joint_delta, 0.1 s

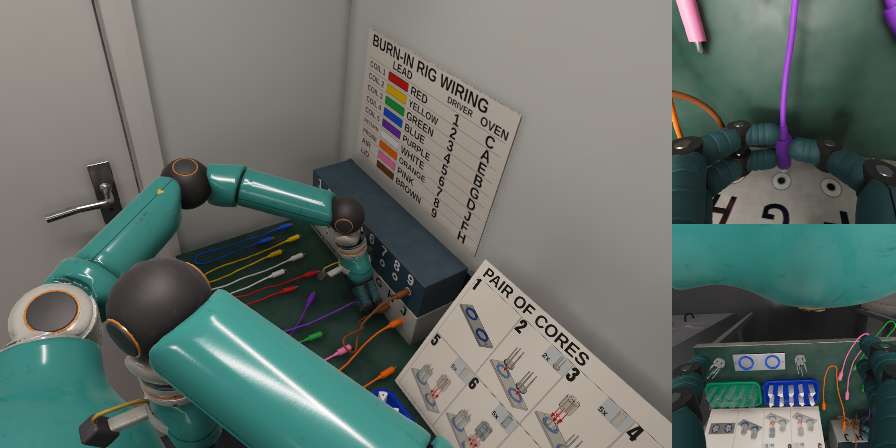R joints 156 56 -54 124 147 -98 26, 197 -63 326, 1 0 -100, 0 100 0, 126, tips 0 -75 146, 12 74 147, -12 74 147. L joints 113 69 -86 85 100 -68 -53, 624 230 33, 16 -15 -98, 7 99 -14, 5, tips 0 12 128, 12 -11 129, -12 -11 130. Torso joints 365. Base. Camera 169 -317 840, 43 63 -64, 85 -52 6

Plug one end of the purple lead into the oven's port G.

L501491502484502496493495t500492495i500507496m500508496
